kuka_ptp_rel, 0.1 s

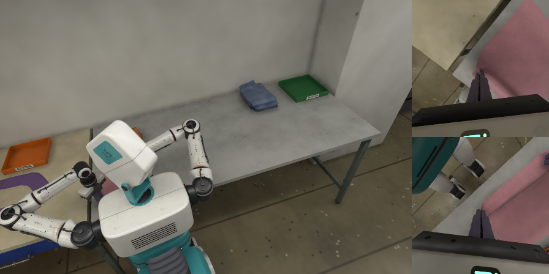R joints 107 17 -92 117 -74 86 -26, 313 -14 848, 0 0 -100, 83 56 0, 2. L joints 103 57 -91 128 101 -94 -65, 345 213 840, 0 0 -100, 69 -73 0, 2. Torso joints 212. Base. Camera -590 -53 1936, 70 -25 -67, -40 -91 -8

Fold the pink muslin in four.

R: GRIP(0.0)
L: PTP_REL {A1 -0.01, A2 0.06, A3 0.01, A4 -0.17, A5 -0.02, A6 -0.03, A7 -0.04}
L: GRIP(0.0)
